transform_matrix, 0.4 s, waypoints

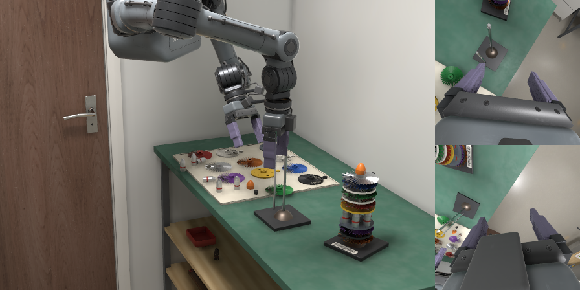R 464 -266 309, 0 0 -100, 0 -100 0, 94. L 302 -11 251, 44 -26 -86, -37 -92 10, 94. Base. Camera 921 -1778 893, -36 87 -33, 92 38 0
right matrix: 1.000 0.000 0.000 0.464 0.000 -1.000 0.000 -0.266 0.000 0.000 -1.000 0.309; gripper: 0.094
left matrix: 0.819 -0.370 0.439 0.302 -0.276 -0.924 -0.265 -0.011 0.503 0.096 -0.859 0.251; gripper: 0.094
base: 0.000 0.000 0.000

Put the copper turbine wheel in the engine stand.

left matrix: 0.766 -0.383 0.517 0.269 -0.217 -0.910 -0.354 0.067 0.606 0.159 -0.780 0.189
